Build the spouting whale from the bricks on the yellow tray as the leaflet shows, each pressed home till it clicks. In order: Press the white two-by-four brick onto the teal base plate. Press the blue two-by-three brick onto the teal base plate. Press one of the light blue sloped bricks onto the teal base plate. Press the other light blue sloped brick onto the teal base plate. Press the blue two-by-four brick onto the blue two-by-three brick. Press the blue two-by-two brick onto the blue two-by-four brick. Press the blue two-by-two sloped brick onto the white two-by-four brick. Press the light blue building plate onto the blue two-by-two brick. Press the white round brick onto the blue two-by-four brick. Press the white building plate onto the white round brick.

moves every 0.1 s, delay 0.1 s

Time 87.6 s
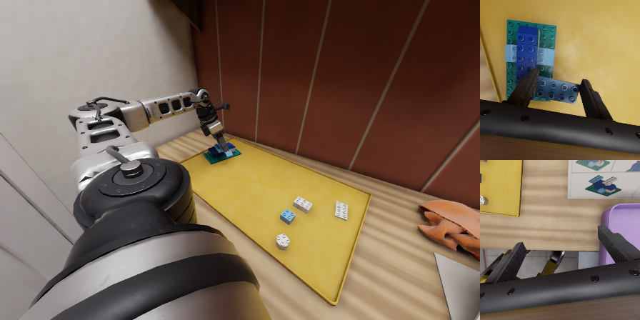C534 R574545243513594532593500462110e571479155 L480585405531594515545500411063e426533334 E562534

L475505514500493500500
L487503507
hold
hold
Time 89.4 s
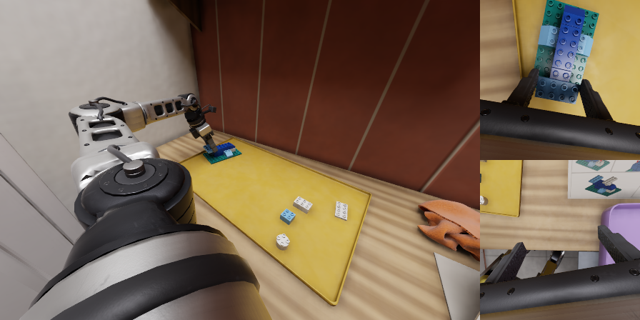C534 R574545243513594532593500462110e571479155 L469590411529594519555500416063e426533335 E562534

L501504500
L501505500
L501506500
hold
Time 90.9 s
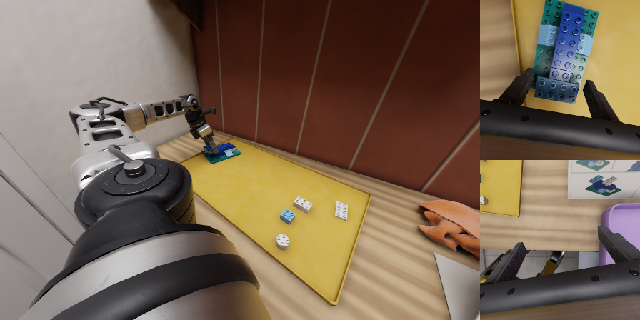C534 R574545243513594532593500462110e571479155 L469590411529594518554500416076e426533334 E562534

L515483474500517500500e491502492
L524487460500524499474e488503488
L528492453500526499500e488502488
L529495450500525499500e490501489
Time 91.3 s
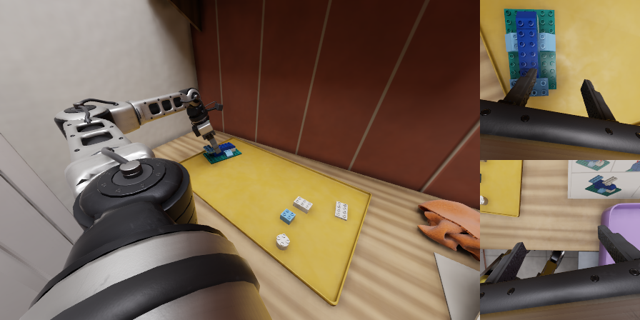C534 R574545243513594532593500462110e571479155 L477584398534594510528500404053e422533331 E562534

L529497450500523499500e492500491
L529499450499522499500e495500494
L529500450499523499500e497501497
L529500450499522499500e500501499
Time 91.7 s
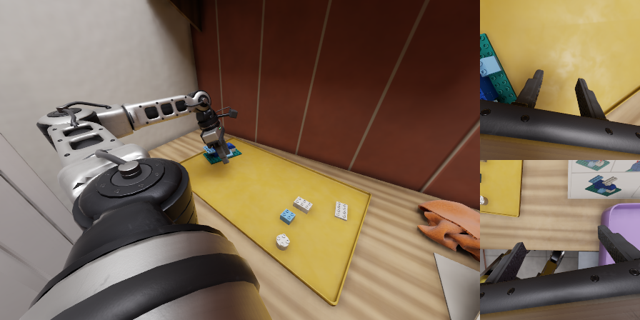C534 R574545243513594532593500462110e571479155 L489583376536593498493500400050e419534327 E562534

L529501450499521499500e501501502
L529502450499521499500e504501505
L528502450500522499500e508501509
L528503450500522500500e511500512
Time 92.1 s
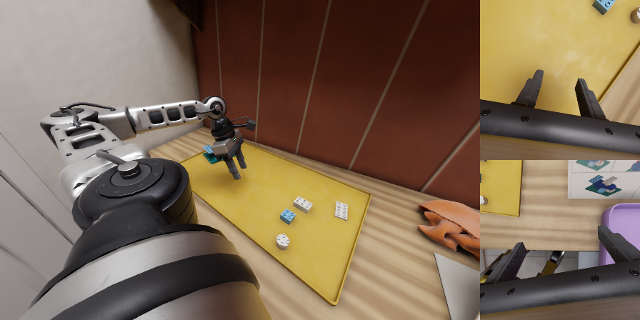C534 R574545243513594532593500462110e571479155 L502583354534593486461500408050e419534328 E562534

L527503451499521500500e515500517
L527504451498521499500e520500519
L527505451499522499500e525500522
L527506452499523499500
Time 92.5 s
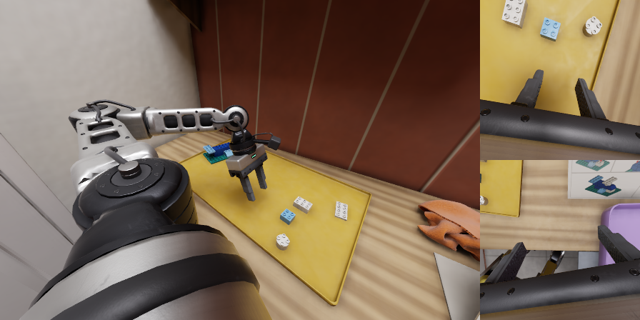C534 R574545243513594532593500462110e571479155 L515585330527593474430500428050e429534337 E562534

L526506453499523499500
L524507456499522500500
L519507464499519500500
L513506474499514499500
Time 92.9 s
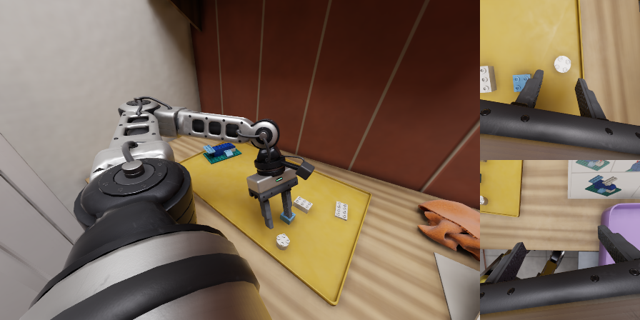C534 R574545243513594532593500462110e571479155 L525588313518592466412500452050e442534346 E562534

L507503487500508499500
hold
hold
hold
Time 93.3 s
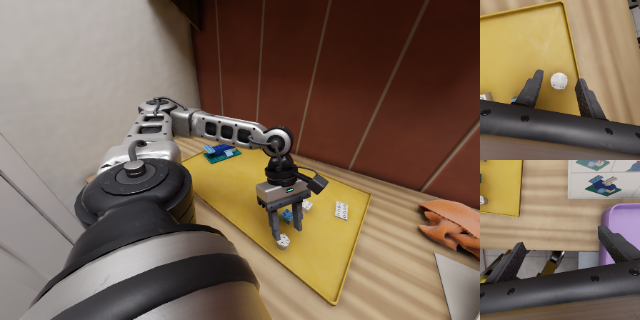C534 R574545243513594532593500462110e571479155 L527589308515592464408500462050e451535349 E562534

L498510499
L496520499499500500500
L497522499
L499519500
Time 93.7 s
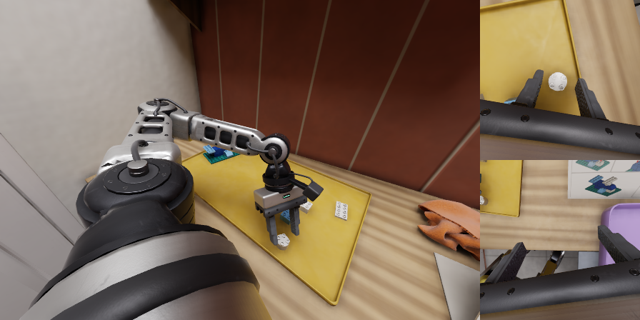C534 R574545243513594532593500462110e571479155 L526595307515592463408500462050e450535349 E562534

L500514500
L500508500
L500504500
hold
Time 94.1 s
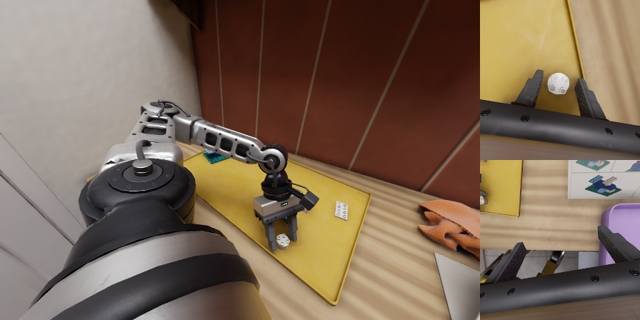C534 R574545243513594532593500462110e571479155 L526600307515592463408500462050e451536349 E562534

hold
L500500500500500500460
L500500500500500500460
L500500500500500500464
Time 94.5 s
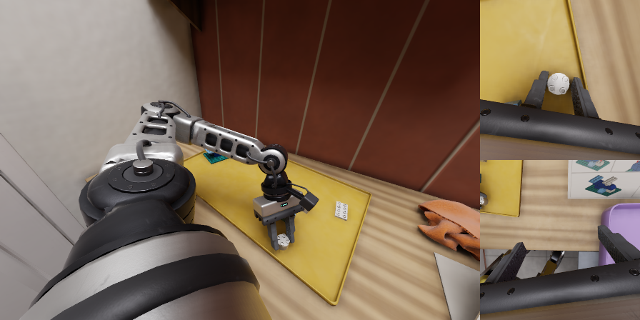C534 R574545243513594532593500462110e571479155 L526600307515592463408500462030e451536349 E562534

hold
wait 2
L500489502500498500500
L498477506500495500500
L493473520500487500500
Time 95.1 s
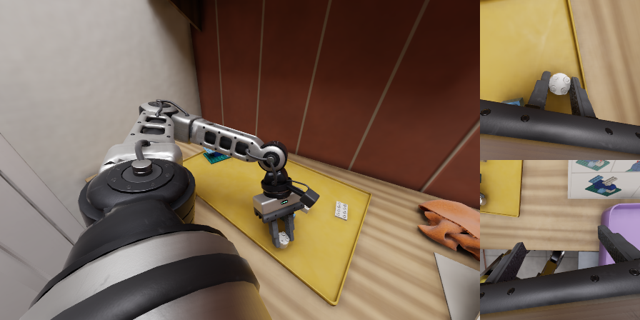C534 R574545243513594532593500462110e571479155 L526597308516592464409500459030e450536349 E562534

L488475534500479500500
L485480543500476500500
L484484547500477500500e466499480
L482488549500478501500e473502482
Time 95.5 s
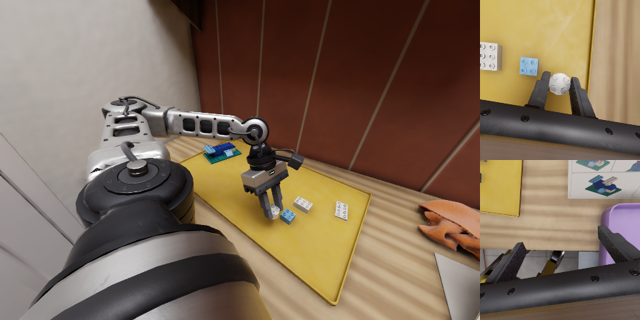C534 R574545243513594532593500462110e571479155 L520586326528592471428500431030e433533340 E562534

L482491549500479500500e478502483
L482493550500480500500e483501486
L481495550500480500500
L481496550501480500500
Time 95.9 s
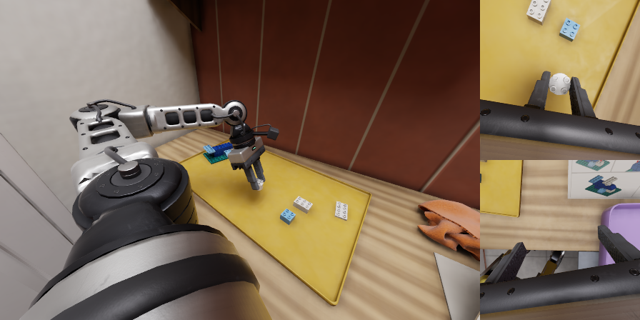C534 R574545243513594532593500462110e571479155 L513583345534592479450499413030e426534335 E562534

L481497550501480501500
L481497550500480501500
L481498551500480500500e500501501
L481499551501481500500e502503502
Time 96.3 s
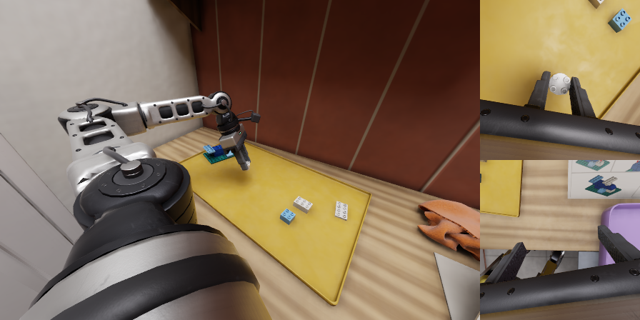C534 R574545243513594532593500462110e571479155 L504581367538592491479499402030e423533332 E562534

L480501550501481500500e504501504
L480501550501480500500e506500506
L481502551501480500500e509500508
L481503551500479500500
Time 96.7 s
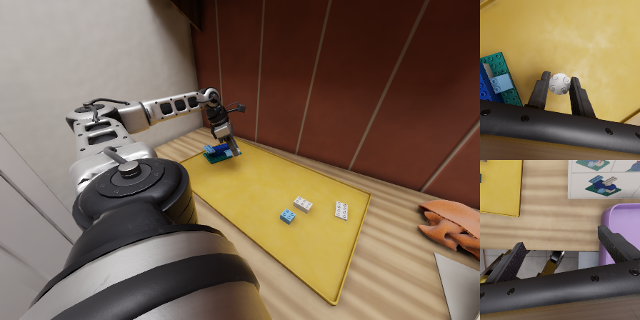C534 R574545243513594532593500462110e571479155 L494582393540592504512500401030e426534335 E562534

L480504550500479501500
L480504549501479501500
L482505546501479500500
L486506536501482500500
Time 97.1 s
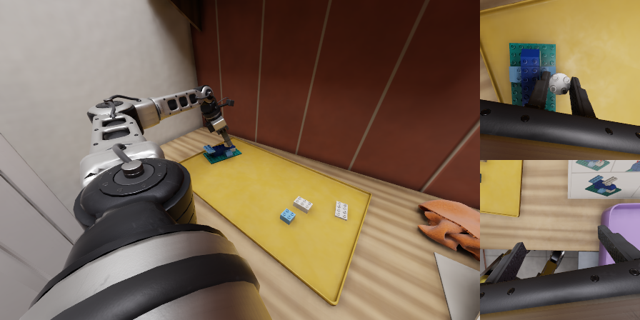C534 R574545243513594532593500462110e571479155 L487583411537592515539499408030e431533339 E562534

L490505526501487500500
L495503514501493500500
hold
L500500500
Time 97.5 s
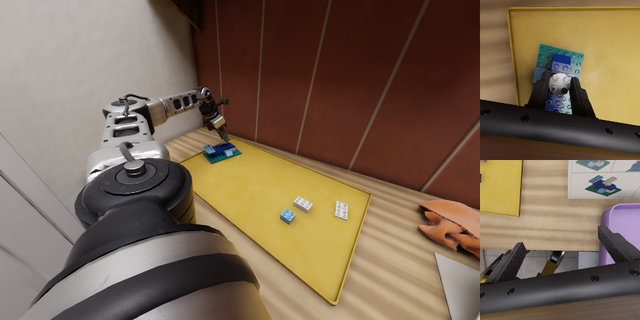C534 R574545243513594532593500462110e571479155 L483585421534592522554500416030e437533342 E562534

hold
L500501500
L500505500
L501509499
L501508499
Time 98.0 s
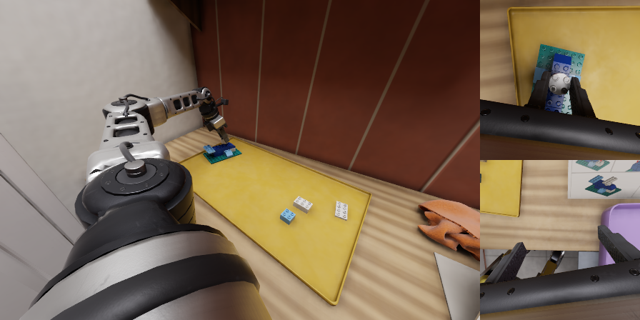C534 R574545243513594532593500462110e571479155 L483586421534592522554500416030e437533343 E562534

L500505500
L499503501
hold
L500501500
